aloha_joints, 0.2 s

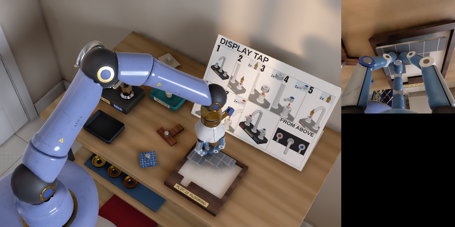R joints 7 45 -37 90 29 56 81, 491 -278 56, -2 -1 -100, -70 -71 3, 8, tips 0 -12 146, 9 6 145, -11 6 145. Torso joints 488. Base. Camera -199 -572 1212, 51 32 -79, 53 -85 0
[0.130, 0.788, -0.642, 1.569, 0.509, 0.972, 1.422, 0.06, 0.000, -0.012, 0.146, 0.009, 0.006, 0.145, -0.011, 0.006, 0.145, 0.488, 0.000, 0.000, 0.000]

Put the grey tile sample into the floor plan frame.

[0.130, 0.786, -0.635, 1.586, 0.514, 0.945, 1.405, 0.09, -0.001, 0.008, 0.134, -0.016, -0.009, 0.125, 0.014, -0.010, 0.125, 0.488, 0.000, 0.000, 0.000]
